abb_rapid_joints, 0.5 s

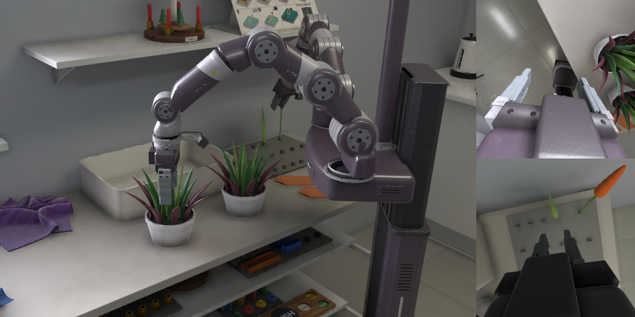R joints 81 51 8 79 41 22 -66, 208 -748 214, 31 -36 -88, -76 -64 -1, 33. L joints 6 37 8 84 0 51 -6, 523 236 284, 0 0 -100, 0 -100 0, 94. Torso joints 797. Base. Camera 322 1527 922, 2 -92 -39, -100 -3 2
T_ROB_R: MoveAbsJ [80.8,51.2,8.1,78.9,41.1,22.2,-66.5], vmax, fine, tool0;
T_ROB_R: g_MoveTo 33.2;
T_ROB_L: MoveAbsJ [6.0,37.4,8.1,83.9,0.0,50.6,-6.0], vmax, fine, tool0;
T_ROB_L: g_MoveTo 94.0;
Set_torso [797.0];
Set_base [0.0,0.0,0.0];

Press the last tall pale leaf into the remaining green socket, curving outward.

T_ROB_R: MoveAbsJ [79.8,55.9,7.7,73.6,42.9,21.6,-67.7], vmax, fine, tool0;
Set_base [0.0,0.1,0.0];
